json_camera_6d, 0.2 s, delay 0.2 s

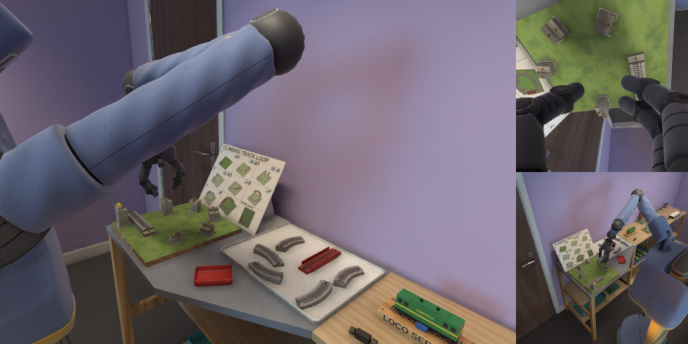R -320 51 1056, 0 82 57, -94 19 -28, 46, tips 0 -35 176, 15 34 178, -15 34 178. Camera 566, 2 -96 -29
{"arm": {"position": [-0.320, 0.051, 1.056], "rotation": [0.339, 0.535, -0.774, -0.941, 0.190, -0.281], "gripper": 0.046, "thumb": [0.000, -0.035, 0.176], "index": [0.015, 0.034, 0.178], "middle": [-0.015, 0.034, 0.178]}}

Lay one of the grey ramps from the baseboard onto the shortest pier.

{"arm": {"position": [-0.225, 0.053, 1.018], "rotation": [0.189, 0.559, -0.808, -0.976, 0.197, -0.092], "gripper": 0.046, "thumb": [0.000, -0.035, 0.176], "index": [0.015, 0.034, 0.178], "middle": [-0.015, 0.033, 0.178]}}
